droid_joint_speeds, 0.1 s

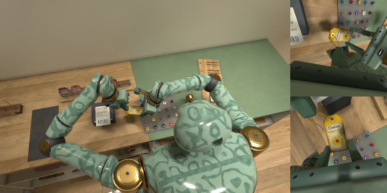R joints 97 5 -75 108 109 -104 61, 417 113 134, 11 37 -92, 95 -31 -1, 49. L joints 101 59 -64 120 -101 115 10, 418 193 199, -12 -38 -92, -28 -87 40, 0. Torso joints 205. Base. Camera 28 221 964, 48 -15 -86, -26 -97 2

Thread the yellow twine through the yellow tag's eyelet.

[-0.61, 0.28, 0.15, 0.48, -0.96, 0.46, -0.25, 0.64, -0.20, 0.07, -0.04, 0.03, -0.04, -0.21, -0.03, 1.00, 0.000, 0.000, 0.000, 0.00]
